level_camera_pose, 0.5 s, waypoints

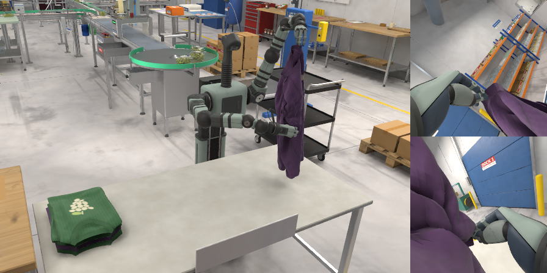R 480 767 1718, 62 31 72, 76 -1 -65, 0, tips 11 35 105, 18 41 105, 4 36 105, -11 38 102. L 463 356 1814, -5 82 -57, 9 57 82, 0, tips 9 -39 104, 17 -32 101, 8 -48 108, -10 -38 102. Base. Camera 1925, 1 43 90, 100 -2 0
R620692680562531572576499435000t500500500i500500500m500500500r500500500 L616589703495582443509557582000t500500500i500500500m500500500r500500500 B500500500

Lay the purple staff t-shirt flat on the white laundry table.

R617683664559543568576500435000t506531482i497480490m500493496 Lt508471483i498510494m496516492
